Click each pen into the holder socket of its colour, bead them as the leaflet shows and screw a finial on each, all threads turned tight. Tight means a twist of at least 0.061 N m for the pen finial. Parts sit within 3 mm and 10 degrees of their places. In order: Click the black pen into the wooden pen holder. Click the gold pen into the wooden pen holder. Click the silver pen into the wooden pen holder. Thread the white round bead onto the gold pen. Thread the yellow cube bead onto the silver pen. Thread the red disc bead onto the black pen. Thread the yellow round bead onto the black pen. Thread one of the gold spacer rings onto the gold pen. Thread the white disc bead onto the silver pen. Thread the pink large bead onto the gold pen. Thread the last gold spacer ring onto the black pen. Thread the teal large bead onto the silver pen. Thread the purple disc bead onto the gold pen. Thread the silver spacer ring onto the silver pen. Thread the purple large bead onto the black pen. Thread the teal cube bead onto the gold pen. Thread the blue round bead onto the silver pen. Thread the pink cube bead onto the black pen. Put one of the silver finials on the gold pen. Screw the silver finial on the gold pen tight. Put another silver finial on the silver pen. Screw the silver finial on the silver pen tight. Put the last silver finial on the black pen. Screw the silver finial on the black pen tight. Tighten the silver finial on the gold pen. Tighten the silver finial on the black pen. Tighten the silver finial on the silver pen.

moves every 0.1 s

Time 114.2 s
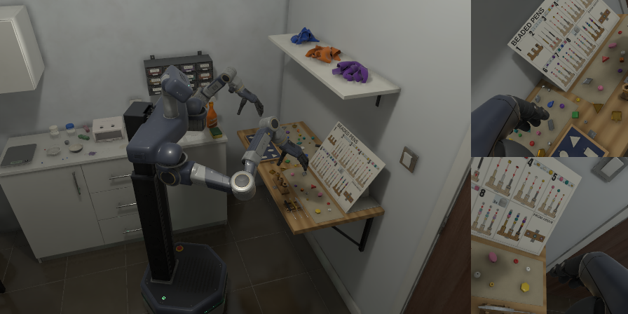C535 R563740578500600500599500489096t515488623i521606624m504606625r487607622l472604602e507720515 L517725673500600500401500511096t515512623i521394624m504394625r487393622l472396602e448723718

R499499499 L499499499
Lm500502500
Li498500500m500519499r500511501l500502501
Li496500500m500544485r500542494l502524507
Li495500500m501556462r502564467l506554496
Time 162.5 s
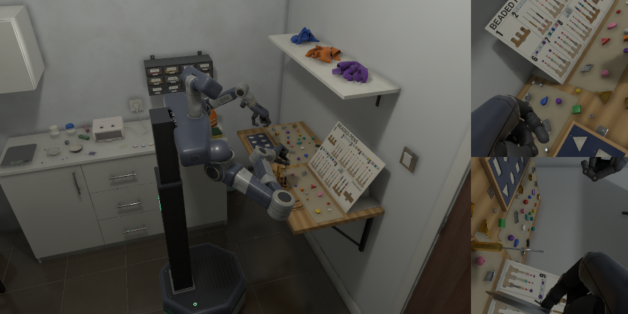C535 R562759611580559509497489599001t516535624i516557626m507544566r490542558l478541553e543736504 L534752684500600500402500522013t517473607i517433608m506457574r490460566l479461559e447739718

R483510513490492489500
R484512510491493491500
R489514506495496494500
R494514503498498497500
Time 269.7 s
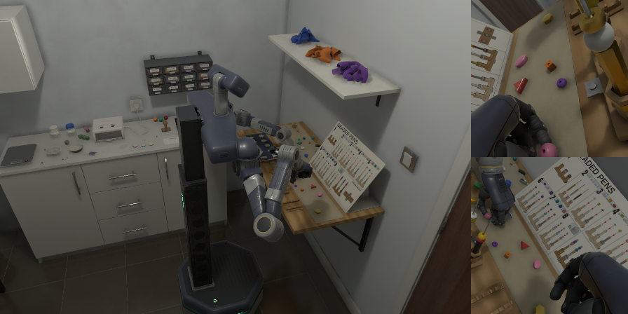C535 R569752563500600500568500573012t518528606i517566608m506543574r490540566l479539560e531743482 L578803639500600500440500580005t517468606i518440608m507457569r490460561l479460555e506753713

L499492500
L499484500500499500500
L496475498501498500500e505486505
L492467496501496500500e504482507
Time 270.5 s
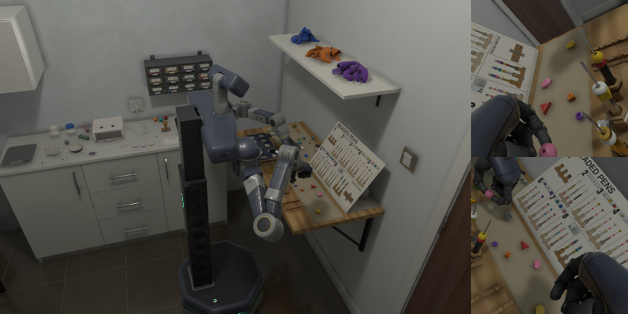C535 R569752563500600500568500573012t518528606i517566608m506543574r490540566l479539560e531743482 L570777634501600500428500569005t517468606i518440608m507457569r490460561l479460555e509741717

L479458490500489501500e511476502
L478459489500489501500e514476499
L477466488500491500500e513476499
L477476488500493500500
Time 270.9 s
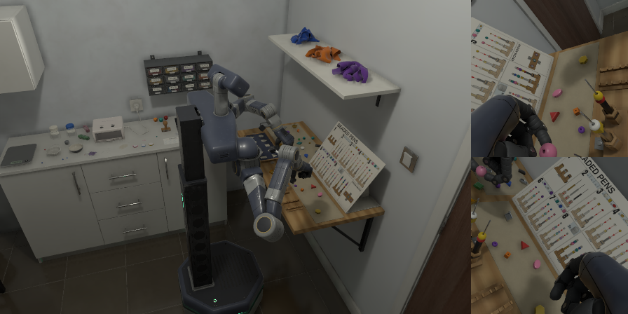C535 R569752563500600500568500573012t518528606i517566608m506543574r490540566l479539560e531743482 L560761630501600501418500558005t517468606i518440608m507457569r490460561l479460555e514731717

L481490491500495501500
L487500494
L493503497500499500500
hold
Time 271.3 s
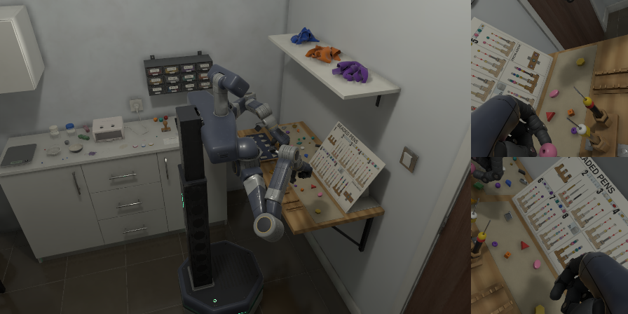C535 R569752563500600500568500573012t518528606i517566608m506543574r490540566l479539560e531743482 L556760627500600500416500555005t517468606i518440608m507457569r490460561l479460555e517728716

hold
hold
L500503501
L500507501
L500507501
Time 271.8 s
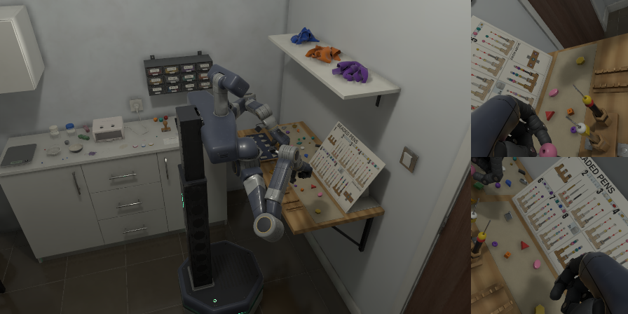C535 R569752563500600500568500573012t518528606i517566608m506543574r490540566l479539560e531743482 L556762627500600500416500555005t517468606i518440608m507457569r490460561l479460555e516729716

L499505500
L499504500
L499503500
L499503500
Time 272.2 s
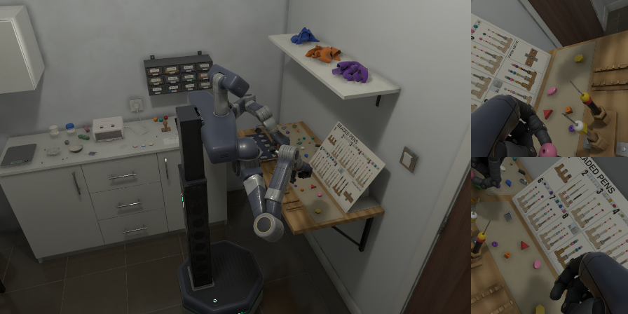C535 R569752563500600500568500573012t518528606i517566608m506543574r490540566l479539560e531743482 L556764627500600500416500555005t517468606i518440608m507457569r490460561l479460555e516730716

L499503500
L499505500
L499507500
L500510501
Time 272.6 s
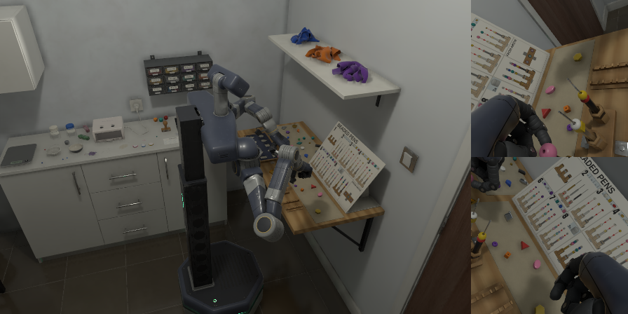C535 R569752563500600500568500573012t518528606i517566608m506543574r490540566l479539560e531743482 L556766627500600500416500555005t517468606i518440608m507457569r490460561l479460555e515732716

L500513501
L499515500
L499516500e495506502
L499511500e496505502
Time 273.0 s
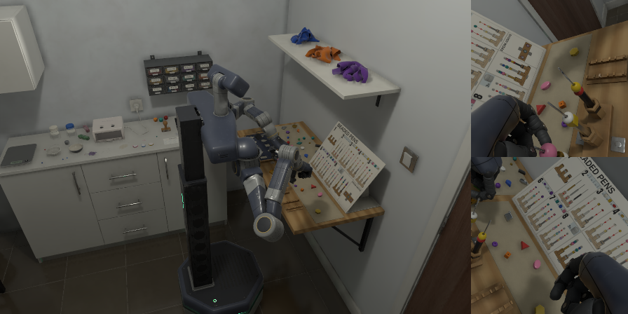C535 R569752563500600500568500573012t518528606i517566608m506543574r490540566l479539560e531743482 L556773627500600500416500555005t517468606i518440608m507457569r490460561l479460555e513736716

L499505500e498503501
hold
hold
hold
L499500500t500499500i500502499
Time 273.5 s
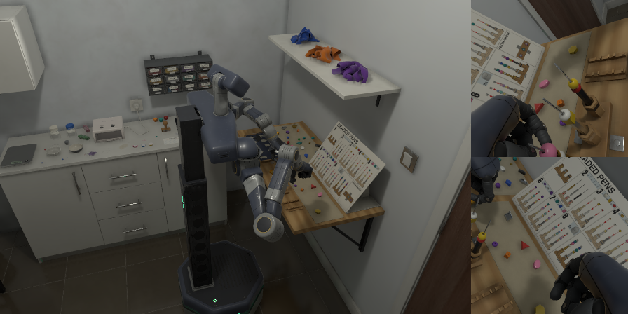C535 R569752563500600500568500573012t518528606i517566608m506543574r490540566l479539560e531743482 L556774627500600500416500555005t517468606i518440608m507457569r490460561l479460555e513736716

Lt500499500i500501500
Lt500502500i500498500
Lt500504501i500497500
Lt500505501i500496500
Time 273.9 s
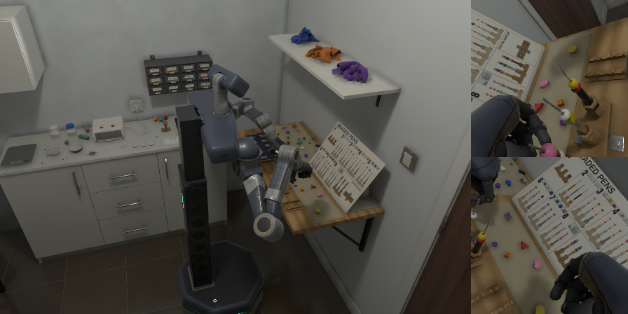C535 R569752563500600500568500573012t518528606i517566608m506543574r490540566l479539560e531743482 L556774627500600501416500555008t517470607i518438608m507457569r490460561l479460555e513736716

Lt499506501i499493500m500500501r500500501l500500501
Lt500503499m500500503r500500502l500500502
Lm500500504r500500503
Lm500500504l500500502
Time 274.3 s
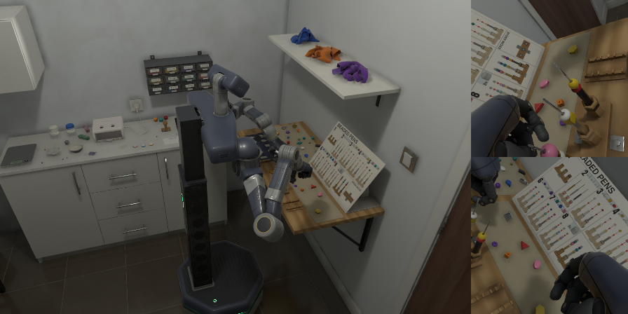C535 R569752563500600500568500573012t518528606i517566608m506543574r490540566l479539560e531743482 L556774627500600500416500555016t517475607i517431608m507457571r490460563l478460557e513736716

Lr500500502l500500502
Li500501499r500500502
Lm500500501
Ll501500501
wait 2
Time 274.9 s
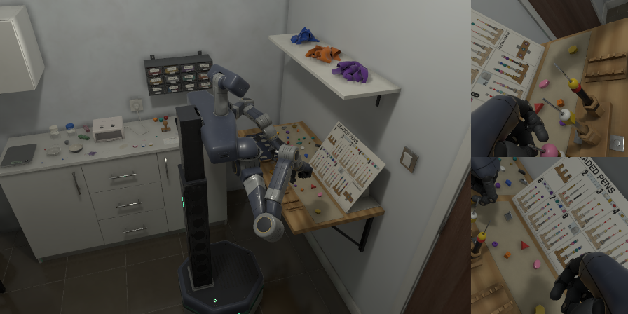C535 R569752563500600500568500573012t518528606i517566608m506543574r490540566l479539560e531743482 L556774627500600500416500555016t517475606i517432607m507457574r491460566l479460559e513736716

R499493500 L499492500t500499500
R499485500 L500483501t500497499i500502499m500500498r500500498l500500499
R499477500e510476497 L503474506500499500500t500499500i500501500m499500500r499500500l500501500
R499473500 L507472514500497500500t500498500i500502500m500500499r500500499l500500499
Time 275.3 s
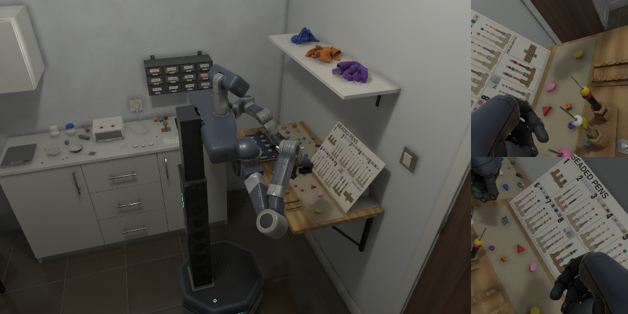C535 R569744563500600500568500573012t518528606i517566608m506543574r490540566l479539560e533737481 L558766629500600500416500554013t517473606i517433607m506457573r490460565l479461559e514733717

R498475501 L514485528500494500500t500499500m500500498r500499498l500500498
R498482501 L521501539500492500500t499500500i500501500m500500501r500500501l500500501
R499490501 L524510543499490500500t500498500i500502500m500500499r499500500l500500499e470509510
L525513543499489500500t500499500i500501500m500500502r500500502l500500502
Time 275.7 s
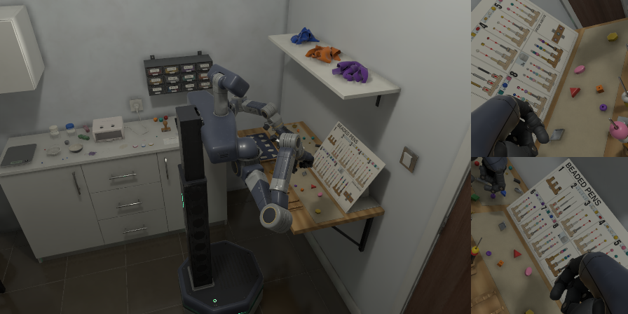C535 R569738563500600500568500573012t518528606i517566608m506543574r490540566l479539560e537730481 L567767646500600500409500542011t517472606i517434607m506457573r490460565l479461558e504733721

L525513544500489500500t500498500i500502500m500499499r500500499l500500499
L524512543501489500500t501500500i500501500m500500501r500500501l500500501
L524512543501488500500i500500501m500500501e488505502
L524512543500487499500e490505501
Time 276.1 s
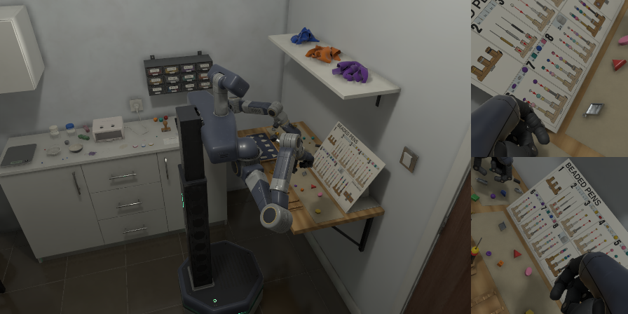C535 R569738563500600500568500573012t518528606i517566608m506543574r490540566l479539560e537730481 L578772665499600500403499525010t518471606i518435608m506457574r490460566l478461559e496737723

L524513543500487499500e494505500
L524513543500487500500e497504500
L524512543500487500500
L524512543501487499500
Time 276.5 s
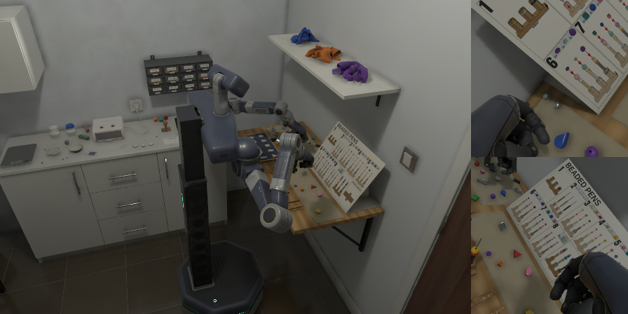C535 R569738563500600500568500573012t518528606i517566608m506543574r490540566l479539560e537730481 L589778684499600499400499506011t518471606i518435608m506457574r490460566l478461559e494739722

L525512542501488499500
L525512542500488500500e511501497
L524511542500488500500e512499497
L524511543501488499500e514500496
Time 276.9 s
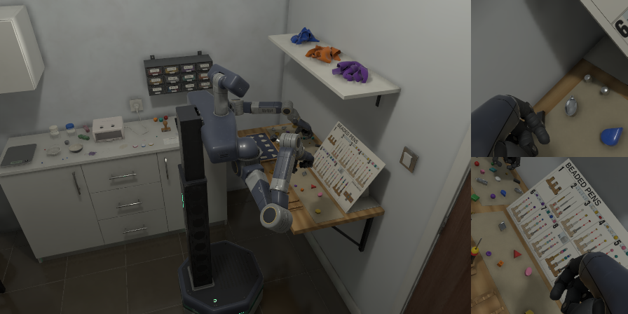C535 R569738563500600500568500573012t518528606i517566608m506543574r490540566l479539560e537730481 L600784703499600499401499487011t518472606i518435608m506457574r490460566l478461559e498740721

L525512542501489499500e516501495
L524512541500490499500e519500494
L521514537500492499500
L517516530501493499500
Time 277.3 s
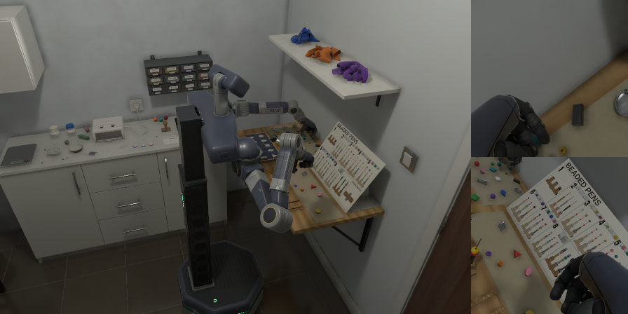C535 R569738563500600500568500573012t518528606i517566608m506543574r490540566l479539560e537730481 L610791721499600499404499474011t518472606i518435608m506457574r490460566l478461559e506740719

L510518517
L503516505
L500509500
hold
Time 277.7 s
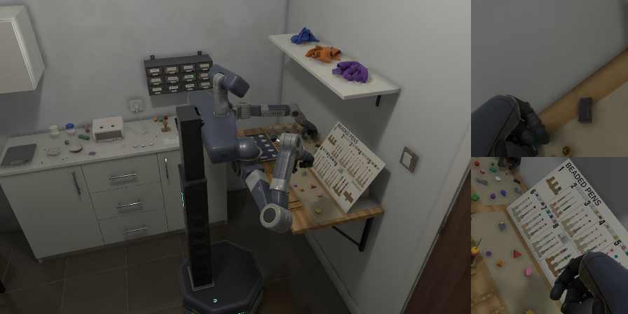C535 R569738563500600500568500573012t518528606i517566608m506543574r490540566l479539560e537730481 L612796724500600500404500472011t518472606i518435608m506457574r490460566l478461559e509743717

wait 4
L499499499
hold
L499499499
hold
hold
L500502499
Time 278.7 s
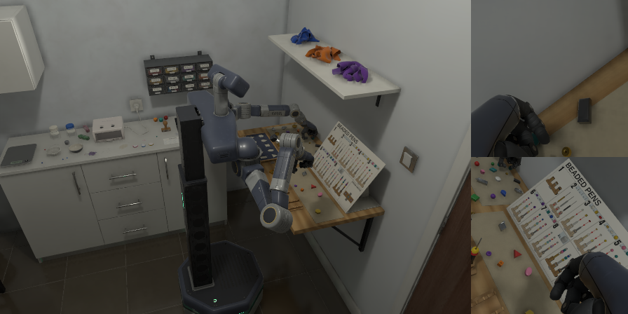C535 R569738563500600500568500573012t518528606i517566608m506543574r490540566l479539560e537730481 L612796724500600500404500472011t518472606i518435608m506457574r490460566l478461559e509743716

L501504498
L502508498500499500500
L502511498
L502513498
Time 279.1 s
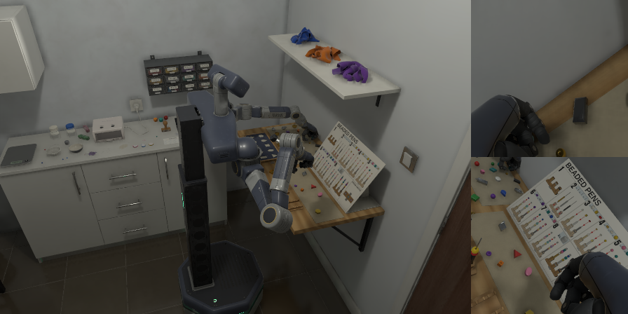C535 R569738563500600500568500573012t518528606i517566608m506543574r490540566l479539560e537730481 L614800723500600500404500471011t518472606i518435608m506457574r490460566l478461559e510745715

L501512498
L500509499
L499506500
L499503500
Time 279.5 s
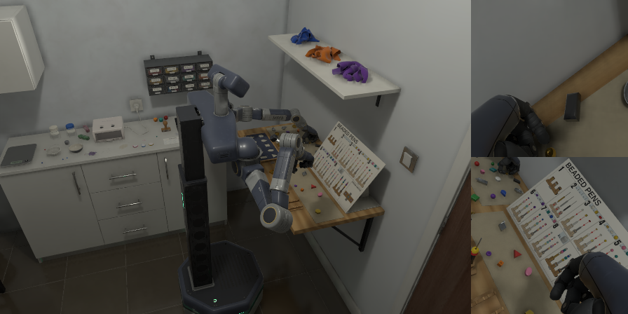C535 R569738563500600500568500573012t518528606i517566608m506543574r490540566l479539560e537730481 L614804723500600500404500471011t518472606i518435608m506457574r490460566l478461559e511747714

hold
hold
Lt499496500i500504500
Lt499495500i500505500
hold
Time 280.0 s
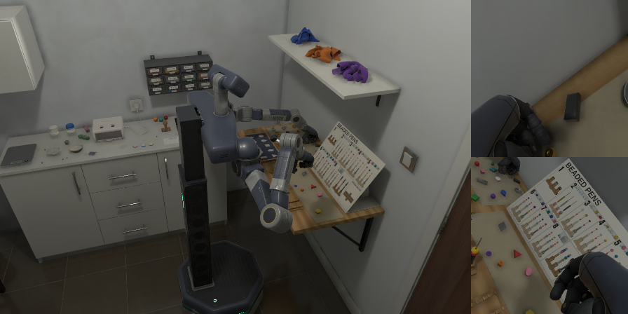C535 R569738563500600500568500573012t518528606i517566608m506543574r490540566l479539560e537730481 L614804723500600500404500471006t517469606i518438607m506457574r490460566l478461559e511747714

Lt500497500i500504501
Li500504500
Li500504500
Lt500498500i500505500
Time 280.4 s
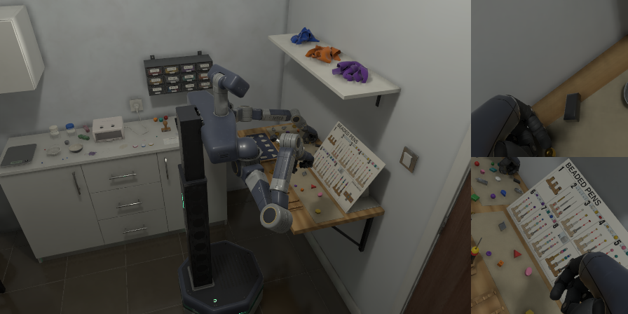C535 R569738563500600500568500573012t518528606i517566608m506543574r490540566l479539560e537730481 L614804722500600500404500471002t517466606i518442607m506457574r490460566l478461559e511747714

Lt500501500i500500501
Lt500499499i500502499m500500499r500500499l501500499
Lt501496497i501503497m500500497r500500497l501500497
Li501504498
